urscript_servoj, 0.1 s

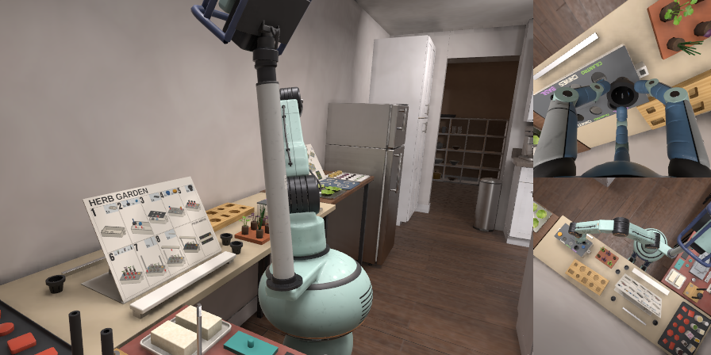R joints 60 32 80 8 64 -95, 284 -490 179, 0 0 -100, 85 52 0, 42, tips 0 -28 146, 25 14 146, -26 15 146. Torso joints 275. Base. Camera -443 898 517, 50 -85 -19, -86 -51 3
servoj([1.0461, 0.5657, 1.3898, 0.1380, 1.1218, -1.6527])
rq_move(180)
set_thumb([0.000, -0.028, 0.146])
set_index([0.025, 0.014, 0.146])
set_middle([-0.026, 0.015, 0.146])
set_torso([0.275])
set_base([0.000, 0.000, 0.0000])

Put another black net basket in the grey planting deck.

servoj([1.0923, 0.6862, 1.2518, 0.1389, 1.1355, -1.6918])
rq_move(207)
set_thumb([0.000, -0.019, 0.143])
set_index([0.013, 0.008, 0.141])
set_middle([-0.015, 0.007, 0.142])
set_base([0.000, 0.000, -0.0001])
